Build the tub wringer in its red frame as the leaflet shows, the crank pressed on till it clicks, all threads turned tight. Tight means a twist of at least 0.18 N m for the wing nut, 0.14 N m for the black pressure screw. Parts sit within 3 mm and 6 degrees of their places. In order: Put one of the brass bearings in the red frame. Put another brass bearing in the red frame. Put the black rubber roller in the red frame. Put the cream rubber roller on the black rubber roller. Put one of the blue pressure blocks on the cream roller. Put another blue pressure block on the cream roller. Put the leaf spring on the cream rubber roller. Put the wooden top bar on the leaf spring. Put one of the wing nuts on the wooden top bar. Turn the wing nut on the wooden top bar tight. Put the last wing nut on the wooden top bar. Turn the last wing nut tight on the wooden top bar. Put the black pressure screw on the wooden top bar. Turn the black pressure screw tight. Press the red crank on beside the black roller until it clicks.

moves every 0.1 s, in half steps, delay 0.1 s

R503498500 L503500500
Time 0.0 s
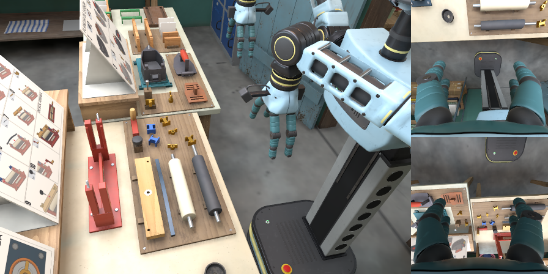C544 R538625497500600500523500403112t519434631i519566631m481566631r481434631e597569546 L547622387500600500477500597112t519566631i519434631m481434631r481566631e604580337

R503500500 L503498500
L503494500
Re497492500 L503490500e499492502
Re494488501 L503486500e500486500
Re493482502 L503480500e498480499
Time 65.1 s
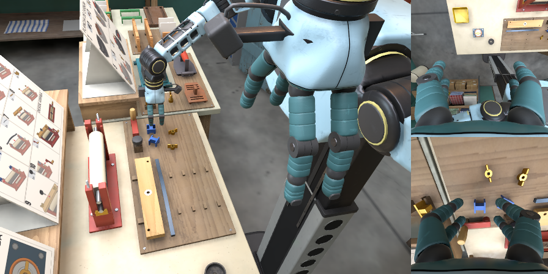C544 R470689472500600500518500402054t519465631i519535631m481535631r481465630e526594506 L526554312500600500477500597112t519566631i519434631m481434631r481566631e579536270

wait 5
R501498498
hold
R501500498
hold
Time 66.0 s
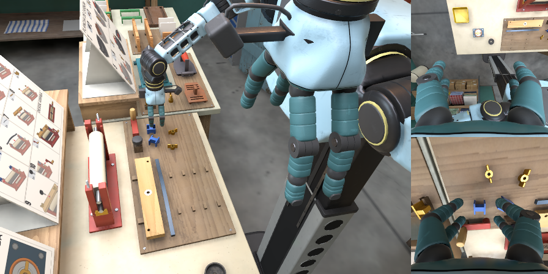C544 R470689472500600500519500402054t519465631i519535631m481535631r481465630e526595506 L526554312500600500477500597112t519566631i519434631m481434631r481566631e579536270

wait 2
R500506500t500505500i500495500m500495500r500505500
R500516500
R500530500
R502538501500502500500t500505500i500495500m500495500r500504500
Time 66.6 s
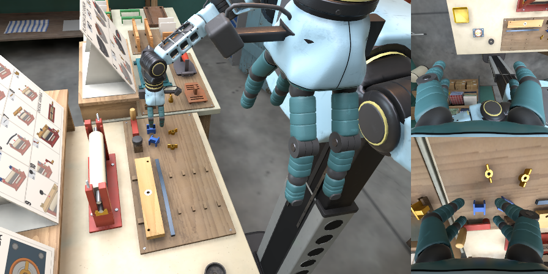C544 R469691472500600500519500402048t519468631i519533631m481533631r481468630e526596505 L526554312500600500477500597112t519566631i519434631m481434631r481566631e579536270

R501542498t500505500i500496500m500495500r500504500
R503538500i500496500r500504500
R501530498502500501500t500509498i500486497m500485497r500514497
R503522500t500501500i500498500m500498500r500502500
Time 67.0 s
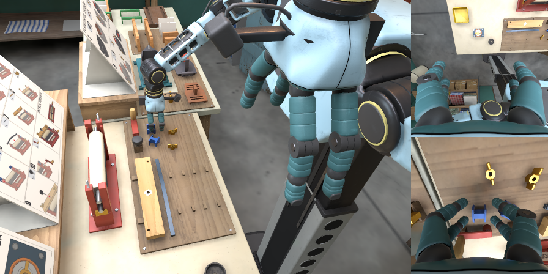C544 R469698472500600500518499402038t519474631i519528631m481527631r481473630e526601501 L526554312500600500477500597112t519566631i519434631m481434631r481566631e579536270

R502512501t500510497i500484496m500484496r500515496
Rt500496501i500504501m500505501r500496501
Rm500506501r500495502
Rm500507502r500493502
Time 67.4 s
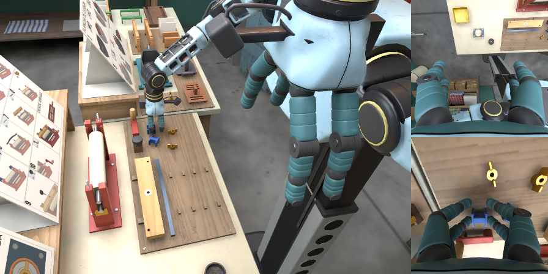C544 R469701472500600500518500402021t519480629i519518629m481521630r481479629e526602500 L526554311500600500477500597112t519566631i519434631m481434631r481566631e579536270

Ri500505501m500504501r500496501
Rt500504500i500497500m500496500r500504500
Ri500496501
Rm500494500
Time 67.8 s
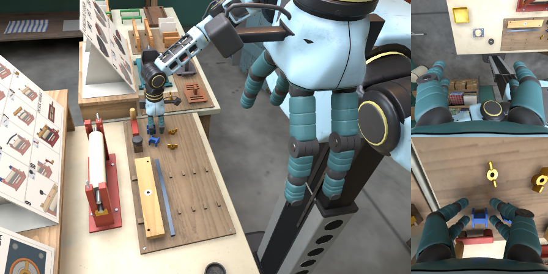C544 R469701472500600500518500402032t519476631i519524630m481525631r481475631e526602500 L526554312500600500477500597112t519566631i519434631m481434631r481566631e579536270

Rt500504501i500496501m500495500r500505500
Rt500503499i500494498m500494498r500506498
Rt500515494i500477490m500476490r500524490
Rt500525487i500463477m500461477r500539477
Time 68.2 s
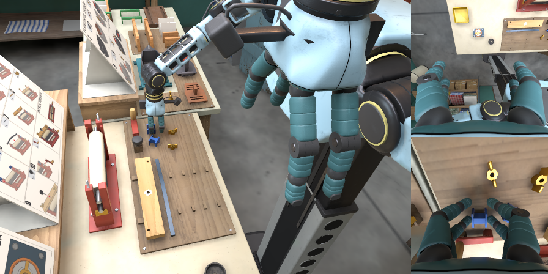C544 R469701472500600500518500402023t519480631i519520631m481521631r481478631e526602500 L526554312500600500477500597112t519566631i519434631m481434631r481566631e579536270

R503490500t500524487i500465477m500460475r500541475
R503480500t500511495i500483489m500464480r500536480
R501462498t500489506i500517508m500499501r500501501
R498444496t500488506i500518508
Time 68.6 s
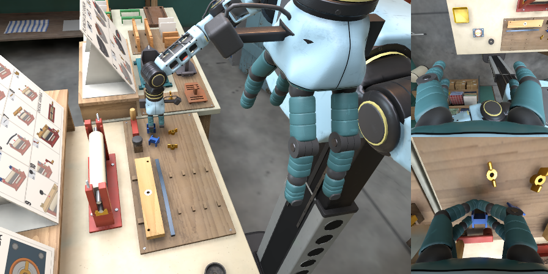C544 R469699472500600500518500402000t519492625i519502623m481520630r481481630e526601501 L526554312500600500477500597112t519566631i519434631m481434631r481566631e579536270

R489420487500498500500m500498501r500502501
R479402477500496500500
R466390462i500504501m500495500r500505500
R454384451498496499500i500501500m500495499
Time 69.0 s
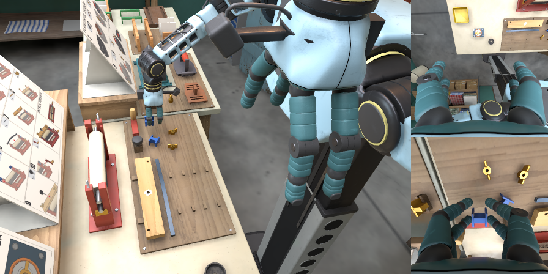C544 R468687470500600501519501402021t519481631i519518631m481521632r481479632e525595505 L526554312500600500477500597112t519566631i519434631m481434631r481566631e579536270

R447386441498494499500m500494499r500506499
R439388435t500501500m500494498
R433394429500494500500i500499500r500506498
R430400423m500493498r500507498
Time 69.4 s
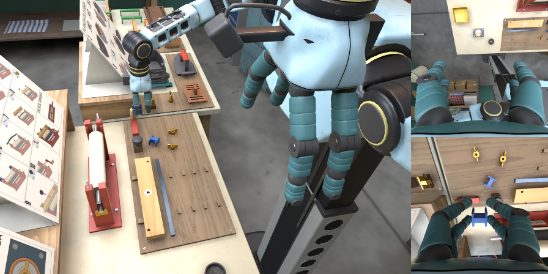C544 R457665459500600500522500402022t519481631i519519631m481521632r481479632e517595502 L526554312500600500477500597112t519566631i519434631m481434631r481566631e579536270

R426408418500494500500m500493498
R423418416r500508497
R422438418500494500500m500492497
R427460424r500508497
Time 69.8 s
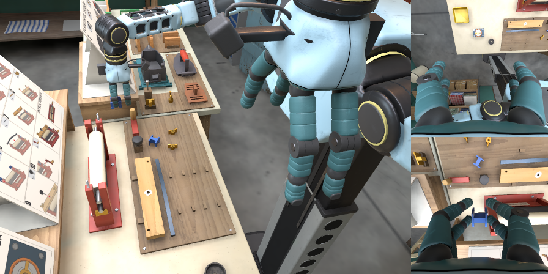C544 R444650445500600500525500403021t519481631i519518631m481521632r481479632e504598489 L526554312500600500477500597112t519566631i519434631m481434631r481566631e579536270

R442490440m500491497r500509497
R458516459500498503500m500491497
R477538478m500490497
R489546492499498502500r500510497
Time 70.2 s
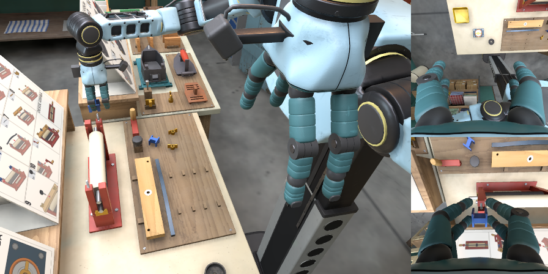C544 R433649435501600500526500404021t519481631i519518631m481521632r481479632e496599478 L526554311500600500477500597112t519566631i519434631m481434631r481566631e579537270

R498544499
R500534503m500489496
R502520501r500511496
hold
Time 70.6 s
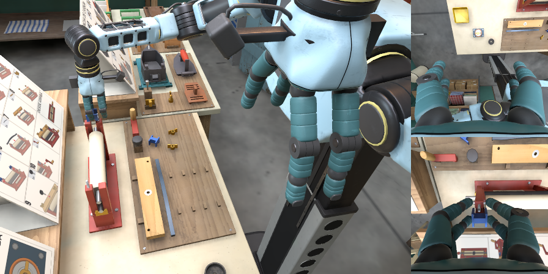C544 R432656435501600500527500404021t519481631i519518631m481520631r481479632e497601476 L526554311500600500477500597112t519566631i519434631m481434631r481566631e579537270

Rm500488496r500512496
hold
Rr500512496
Rm500487496
Rr500513496
hold
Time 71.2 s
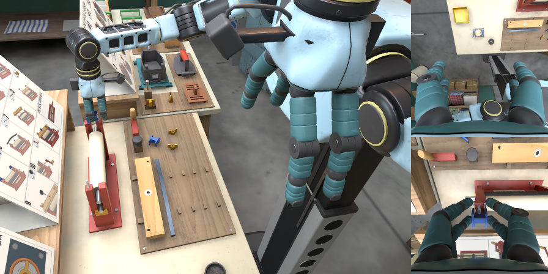C544 R432657435500600500527500404021t519481631i519518631m481520631r481480632e497601476 L526554311500600500477500597112t519566631i519434631m481434631r481566631e579537270

Rm500486496r500514496
hold
R503500502
Rm500485495r500515495
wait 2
R503504502m500484495
R503510502500500503500r500516495
R502518504
R502526501m500483494r500516494
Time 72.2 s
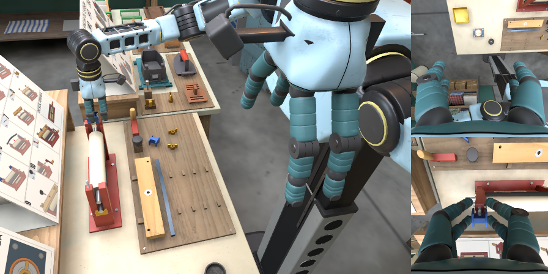C544 R432658435500600500527500404021t519481631i519518631m481520631r481480632e497601476 L526554311500600500477500597112t519566631i519434631m481434631r481566631e579537270

R502534501r500517494
R502538501
R502534501
R502526501m500482494r500518494
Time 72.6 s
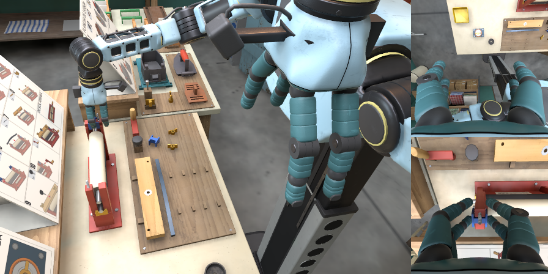C544 R432665435499600500527500404021t519481631i519518631m481520631r481480631e498603475 L526554311500600500477500597112t519566631i519434631m481434631r481566631e579537270

hold
R503506502r500518493
Rm500481493
hold
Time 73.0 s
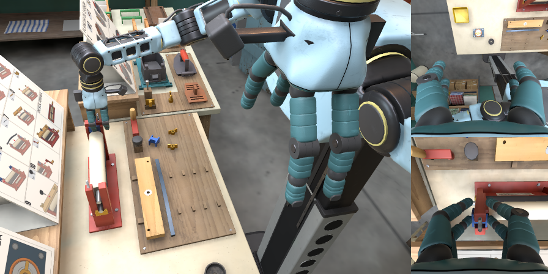C544 R432666435499600500527500404021t519481631i519518631m481520632r481480631e498604475 L526554311500600500477500597112t519566631i519434631m481434631r481566631e579537270

Rr500519493
Rt500494500i500506500m500486494r500513494
Rt500489500i500511500m500493495r500506495
Rm500494496r500505496
R502498501m500496497r500503497
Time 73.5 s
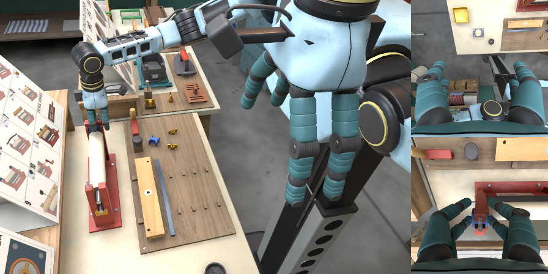C544 R432667435499600500527500404029t519477631i519522631m481521631r481480631e498604475 L526554311500600500477500597112t519566631i519434631m481434631r481566631e579537270

Rm500497498r500502498
Rm500499498r500500499
Rm500500499r500499499
Rm500501500r500498500
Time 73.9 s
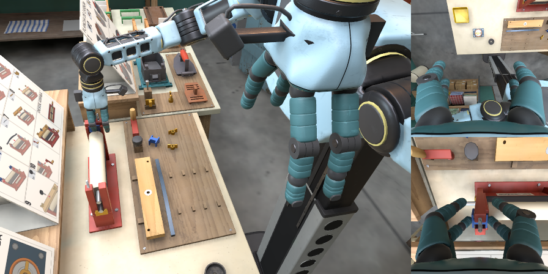C544 R432666435499600500527500404043t519470631i519529631m481522629r481478629e498604475 L526554311500600500477500597112t519566631i519434631m481434631r481566631e579537270

Rm500502501r500496501
Rm500503501r500494502
R502496501m500505502r500494502
R502488501m500505502
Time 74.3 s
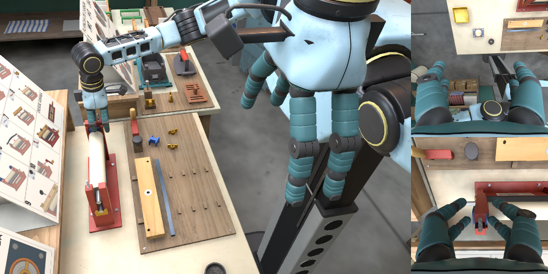C544 R432666435499600500527500404043t519470631i519529631m481524630r481474630e498604475 L526554311500600500477500597112t519566631i519434631m481434631r481566631e579537270

R502476501m500505501r500497501
R503460500
R504448501500498500500m500502500
R511446505500494500500
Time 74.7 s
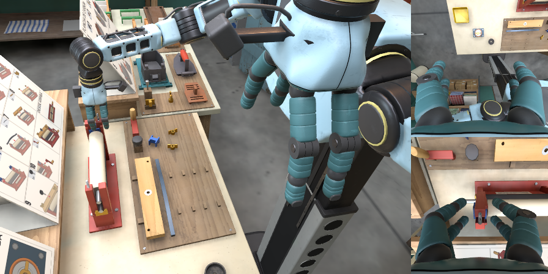C544 R432661435499600500527500404043t519470631i519529631m481529631r481471631e498602476 L526554311500600500477500597112t519566631i519434631m481434631r481566631e579537270

R523452512500486500500
R549472528500472500500
R577494544500458497500
R598524562500444497500
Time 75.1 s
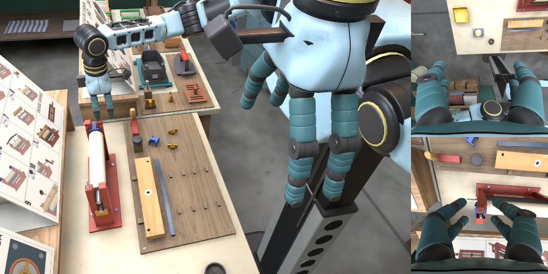C544 R439655439498600500541501409043t519470631i519529631m481529631r481471631e502600485 L526554311500600500477500597112t519566631i519434631m481434631r481566631e579537270

R611546572500436497500
R611566575500430497500
R607580574501428498500
R596594568501428498500
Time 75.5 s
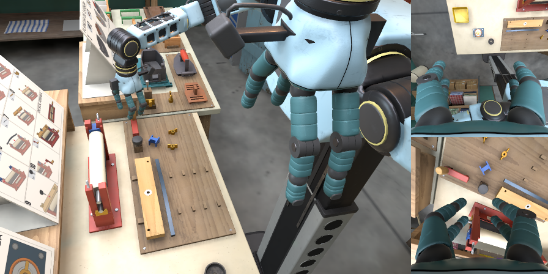C544 R458665451499600500574501432043t519470631i519529631m481529631r481471631e515595500 L527554312500600500477500597112t519566631i519434631m481434631r481566631e579537270

R585602560500430497500
R562602543500440497500
R543594529501452498500
R524574515500470500500
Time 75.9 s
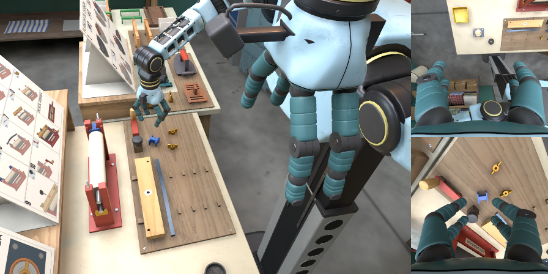C544 R470683459500600500593500464043t519470631i519529631m481529631r481471631e521593505 L526554312500600500477500597112t519566631i519434631m481434631r481566631e579537270

R511550508500484500500
R503524502
R502510501
hold
